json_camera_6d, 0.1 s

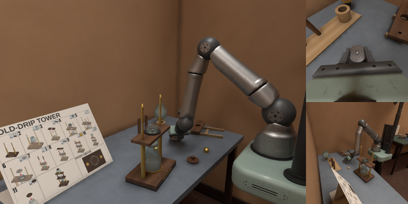R 128 192 1270, -14 41 90, 98 -5 17, 42. Base. Camera 550, 0 -96 -27
{"arm": {"position": [0.128, 0.192, 1.270], "rotation": [-0.111, -0.913, 0.393, 0.985, -0.047, 0.169], "gripper": 0.042}, "base": [0.000, 0.000, 0.000]}

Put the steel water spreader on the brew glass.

{"arm": {"position": [0.128, 0.192, 1.270], "rotation": [-0.111, -0.913, 0.393, 0.985, -0.048, 0.169], "gripper": 0.002}, "base": [0.000, 0.000, 0.000]}
